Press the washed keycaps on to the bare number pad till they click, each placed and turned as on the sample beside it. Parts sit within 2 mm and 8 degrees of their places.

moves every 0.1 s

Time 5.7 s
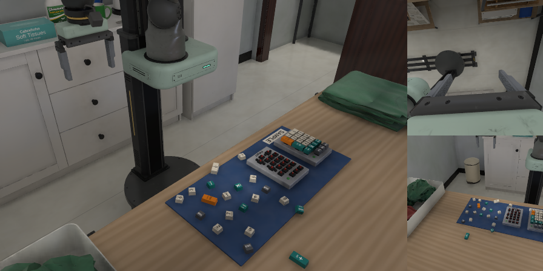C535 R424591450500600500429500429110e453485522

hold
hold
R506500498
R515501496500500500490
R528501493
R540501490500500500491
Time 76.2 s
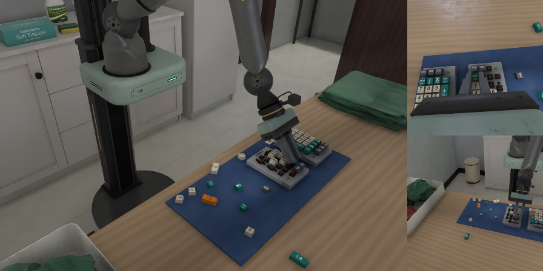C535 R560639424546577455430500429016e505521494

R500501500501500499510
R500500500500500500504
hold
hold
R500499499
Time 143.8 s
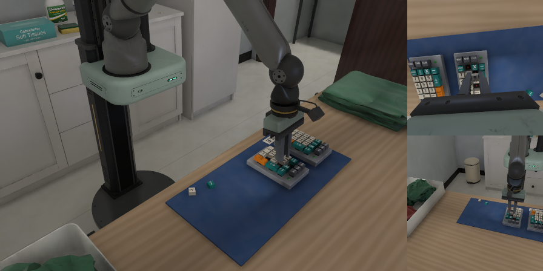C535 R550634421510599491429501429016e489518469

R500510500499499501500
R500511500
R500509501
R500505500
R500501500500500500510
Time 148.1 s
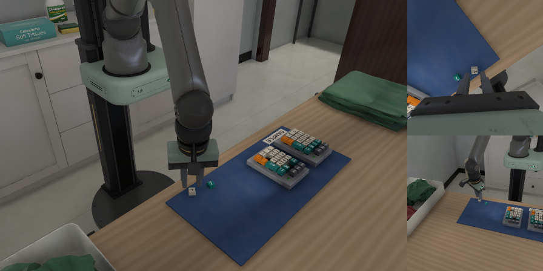C535 R491641401497599514401499486024e467519451

R500500500500500500500
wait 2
R501508501
R501515502500501499500
R501516502
R500511501
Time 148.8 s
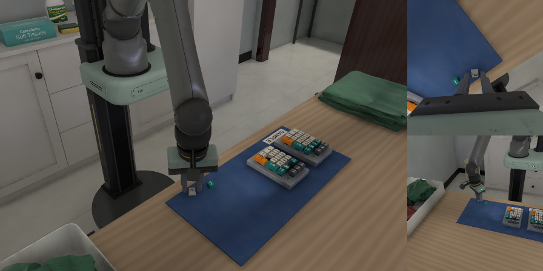C535 R491646401499599514401500487024e468521449

R501506501
R500502500500500500483
R500500500
hold
hold
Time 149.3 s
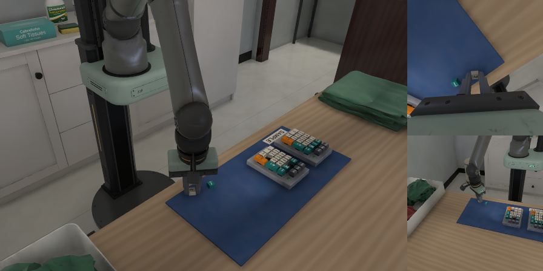C535 R491647401499599514401500487016e468522449

R500498500
R500489498
R501481498499499500500
R507481502499492500500
R515486507499482499500
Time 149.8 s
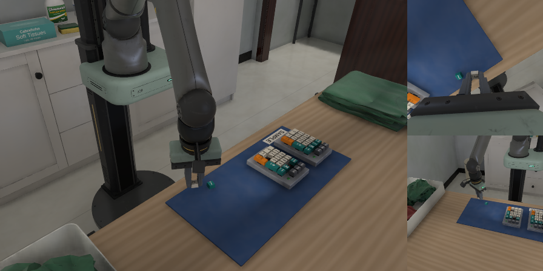C535 R494640402498599513402501478016e468518452

R526490513498468498500
R534492518497456497500
R539492521496451497500e505493510
R539491521497450498500
R539491521497451500500
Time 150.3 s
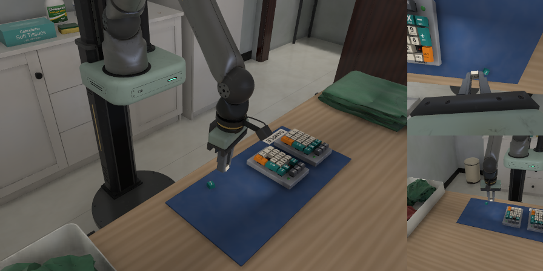C535 R513635412495600504454501411016e470515457

R539493520497451501500
R539494521498450501500
R539494521499450502500
R539496520499451504500
R538497519499453504500
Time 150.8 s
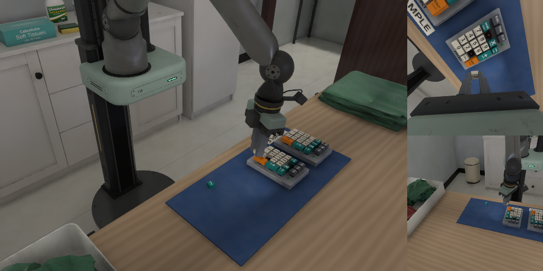C535 R535632424491599494546498411016e478516461

R529499515499464503500
R518501510499477503500
R508501504500489501500
R502500502500496500500
hold
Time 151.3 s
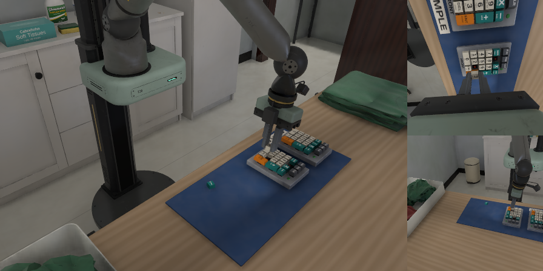C535 R542632428491599490572499430016e482518462

hold
hold
R500506499
R500512499501501501500
R500513500
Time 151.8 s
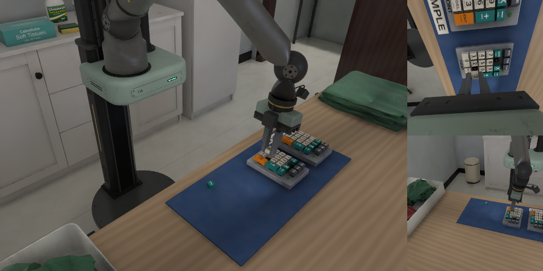C535 R542636427490599491571501429016e483520461

R500511500
R500508500
R500507500
R500504500
R500501500500500500510
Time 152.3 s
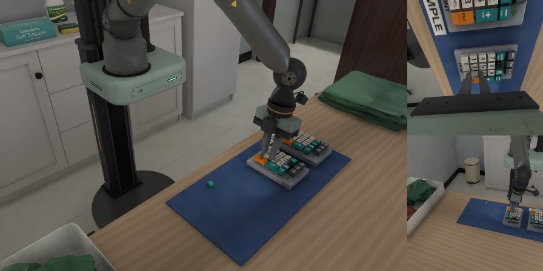C535 R542639428490599491571501429018e485522461

R500500499500500500504
R500500499500500499500
R501499501505500494500
R502497502510500490500
R501497501507500493500
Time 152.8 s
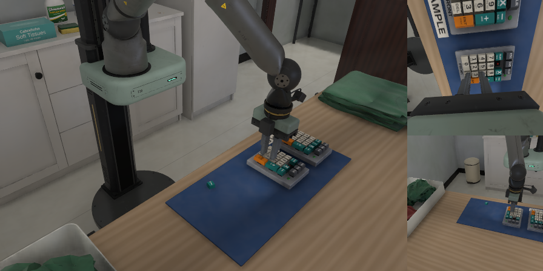C535 R542638427499600499571500429020e480522457

hold
hold
hold
hold
hold
R500500500501500500480
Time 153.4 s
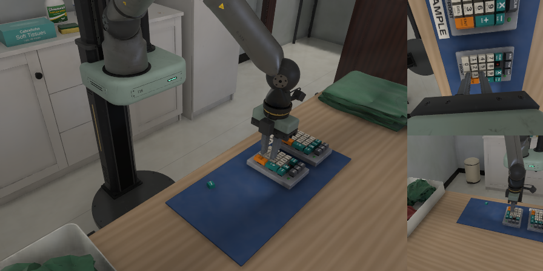C535 R542638428500600500571500429020e479522456

hold
hold
hold
R500501500
R500504500
R500508500
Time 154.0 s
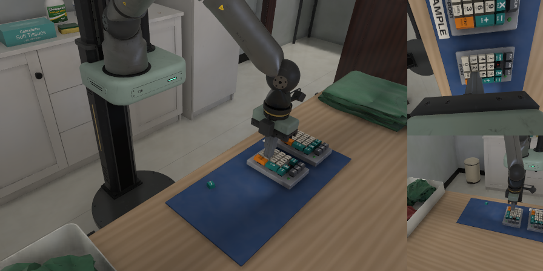C535 R542638428500600501571501429000e479523455

R500512500
R500516500
R500517500500500500500
hold
hold
hold
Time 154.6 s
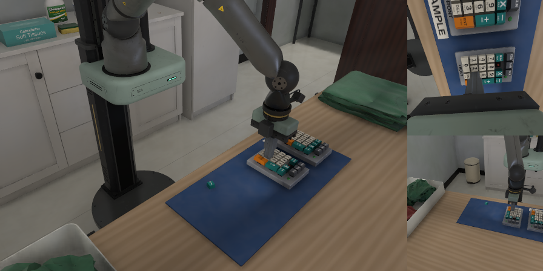C535 R542639428500600500571500429000e479523455

R500505500
R498495499500500500510
R492491496500502501508
R483490491499504501512
R470494483498506502500
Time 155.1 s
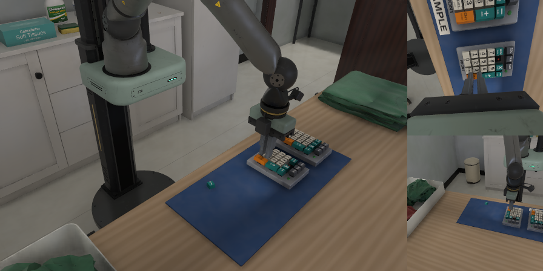C535 R539637426499600500569501427012e476520456

R458495478498508503506
R453496476498510504500
R453500475497510504506
R453508475497510504500
R455514476497509504500
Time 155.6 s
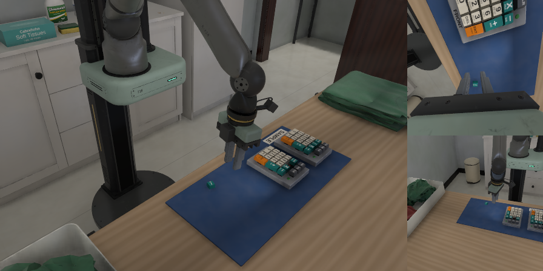C535 R517636414493600496556501417024e467515454

R465514482498507503500
R478509488498505502500
R489504494
hold
hold
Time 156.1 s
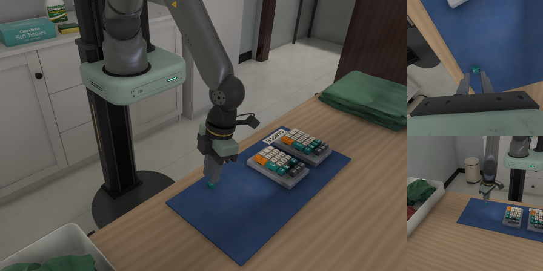C535 R503641407488599494548500412024e465516452

hold
R501508499
R501516498500501500500
R500516499
R499511499
